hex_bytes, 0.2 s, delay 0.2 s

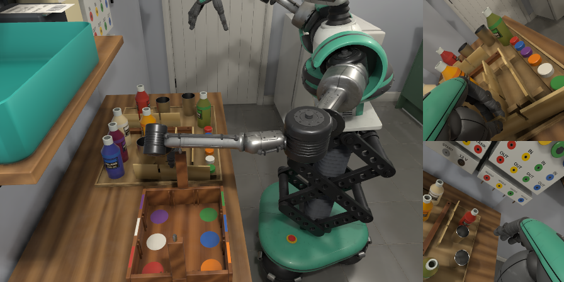R -11 271 1046, 0 100 0, -99 0 17, 96, tips 15 -12 123, 21 106 124, 4 106 125, -13 107 122, -28 104 102. L -119 562 673, -1 99 15, 4 15 -99, 0, tips 14 -41 124, 24 -54 125, 6 -55 125, -10 -40 63, -21 -39 57. Base. Camera 641, 0 58 81, 100 0 0

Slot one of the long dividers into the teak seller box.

80080080080080080000080080080080080080080080080080080080080080080080A7F57AE800800800FFF8008008008008008008008008008017F47E17F78037EF800800800
